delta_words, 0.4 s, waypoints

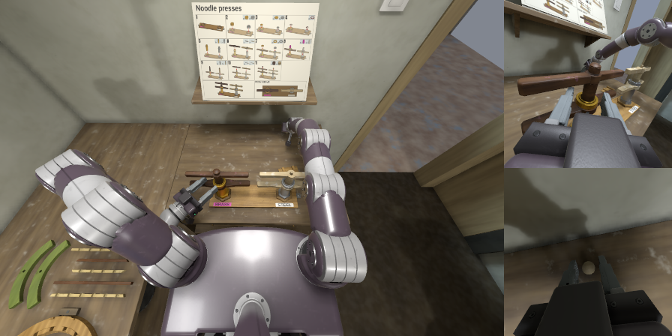R 211 732 749, 2 76 65, 100 -1 -3, 40. L -164 590 305, 66 3 75, 75 -1 -66, 52. Base. Head 0 57. Camera 755, 0 84 54, 100 0 0

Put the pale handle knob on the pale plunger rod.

R right 0 close 27 B500500500 E499500
